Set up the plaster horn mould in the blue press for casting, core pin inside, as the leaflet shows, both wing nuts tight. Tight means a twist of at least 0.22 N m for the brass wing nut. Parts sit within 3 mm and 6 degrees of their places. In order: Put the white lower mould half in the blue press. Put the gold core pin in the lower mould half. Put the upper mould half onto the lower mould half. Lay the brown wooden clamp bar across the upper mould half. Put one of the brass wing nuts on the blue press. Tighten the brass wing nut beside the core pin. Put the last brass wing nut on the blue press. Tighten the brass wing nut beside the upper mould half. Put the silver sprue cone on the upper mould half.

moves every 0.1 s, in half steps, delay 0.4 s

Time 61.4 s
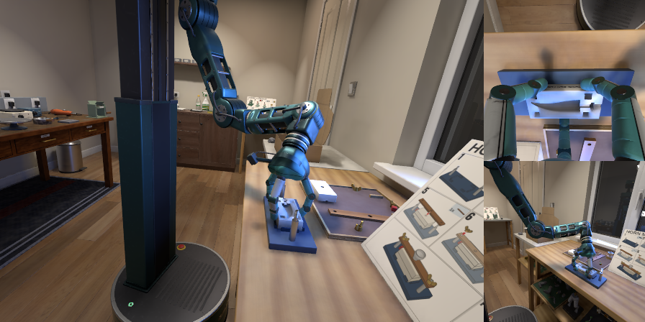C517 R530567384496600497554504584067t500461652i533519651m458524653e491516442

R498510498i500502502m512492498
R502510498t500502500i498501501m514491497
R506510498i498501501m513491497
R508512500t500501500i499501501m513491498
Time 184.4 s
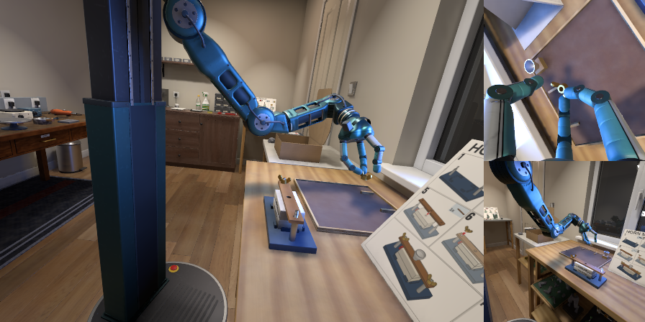C517 R590545411517588456471547583026t500454653i508504649m492505650e513520439

R403500417500516502500
R399500424498516500500
R395502428498516500500
R396502434498516500500
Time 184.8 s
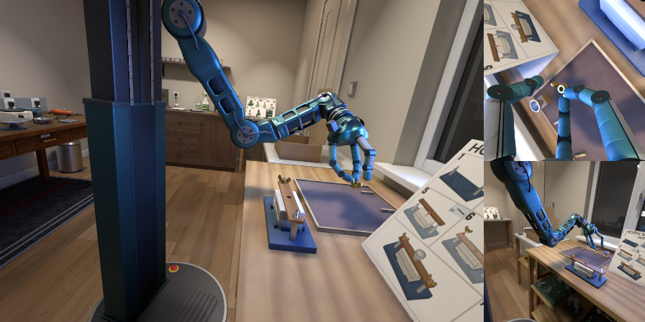C517 R573544391513588454481548586026t500454653i508504649m492505650e502529430

R404504443498514500500
R416506455498510502500
R441506470498508502500
R463504481
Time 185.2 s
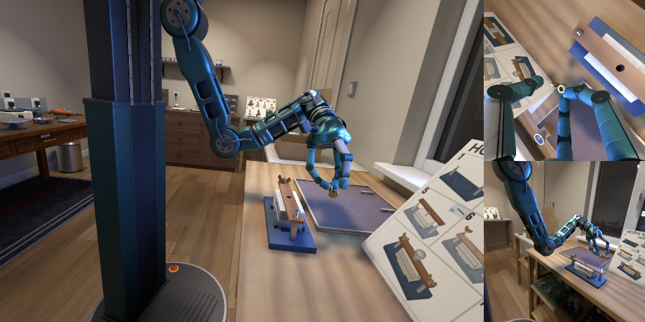C517 R554545376508588453489548587026t500454653i508504649m492505650e489536424

R482502491500504500500
hold
hold
hold
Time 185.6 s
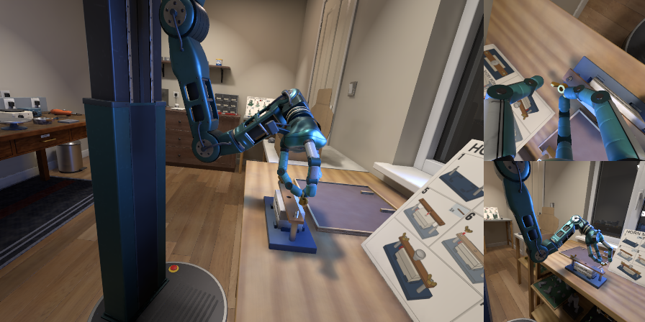C517 R535545365504588452497548588026t500454653i508504649m492505650e478539422

R502504502498500496500
R504506502496500492500
R504508502496500492500
R502508500
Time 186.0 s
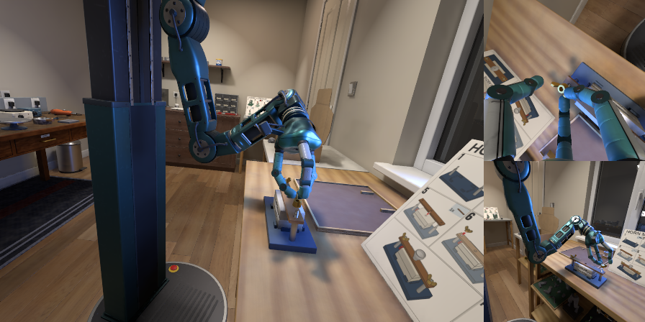C517 R532546364503588452499548588026t500454653i508504649m492505650e477539422

R500512500
R500512500
R500510500
R500508500
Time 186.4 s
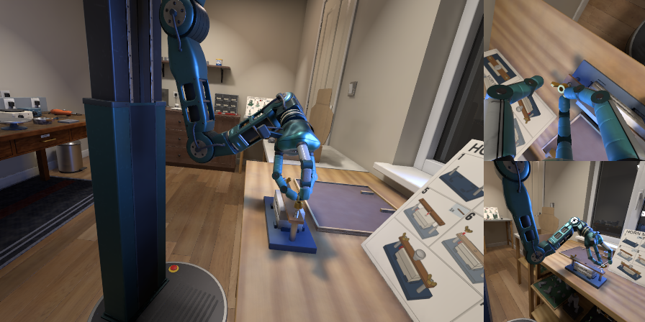C517 R533547364507586450501550587026t500454653i508504649m492505650e475540423

hold
hold
hold
R500504500502500500500
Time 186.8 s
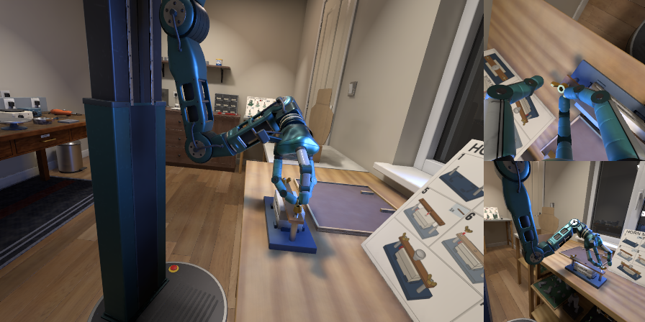C517 R533549364507586450501550587026t500454653i507504649m492505650e473540423

R500506500504500500500
R500508500504500500500
R500508500504500500500
hold
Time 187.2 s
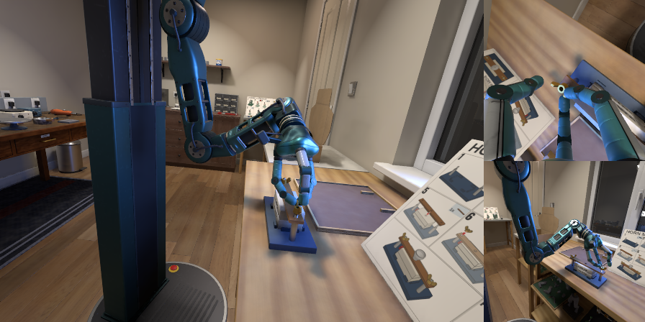C517 R533550364507586450501550587026t500454653i507504649m492505650e473540423

hold
hold
Ri496497497m505497497
Ri499500500m501500500
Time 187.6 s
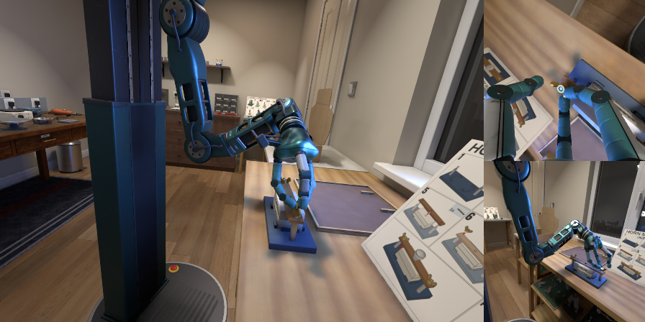C517 R533552364507588453501547588026t500454653i508504649m492505650e473540423

Rt500499500i501500500m499500500
R500498500t500501500
R500492500502498500500t500502500
R502482500504496502500t500503500
R502474500510492504500t500504500
R502470500518484509500t500504500
R502476502529472515500t500505500i504502501m496502501
R502482500539462517500t500505500i511506502m490506502
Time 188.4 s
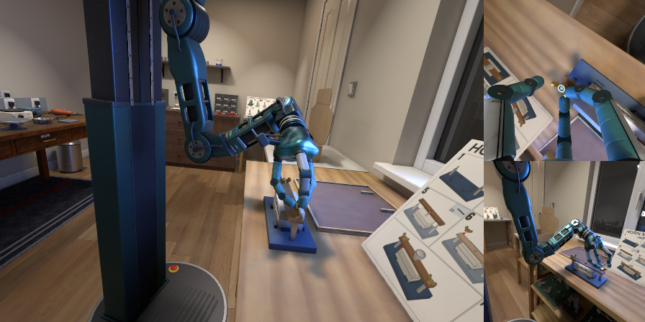C517 R533551364507588454500546589028t500455653i509505650m490506651e473540423

R502490500543460516500t500505500i516509503m485509502
R502494500541462515500t500504500i514508502m486508501
R502498502532468511500t500504500
R502500502522478505500t500504499
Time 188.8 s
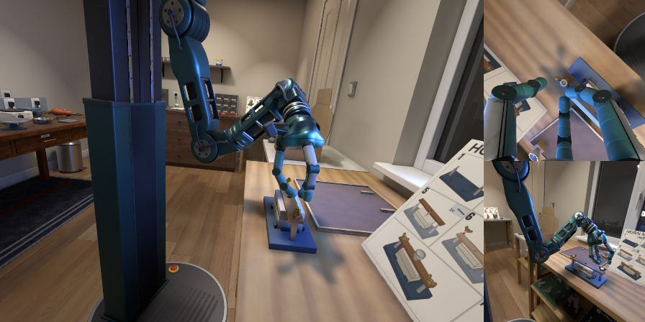C517 R533546364506594465487535593025t500460653i509505650m490506650e479539419

R500502502514486503500t500503500
R500500500
hold
hold
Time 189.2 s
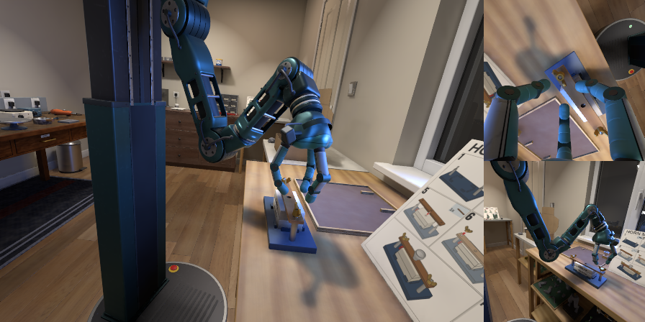C517 R533545365501600494460506591045t500466653i525515652m475515652e486535410

hold
R498510502
R498520502
R498528502
R500530500
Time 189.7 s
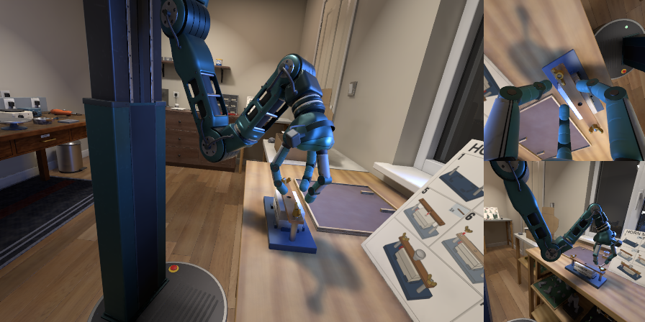C517 R533545366500600500454500589045t500469653i527515652m473515652e487534407

R500526500
R500520500
R500514500
R498508498
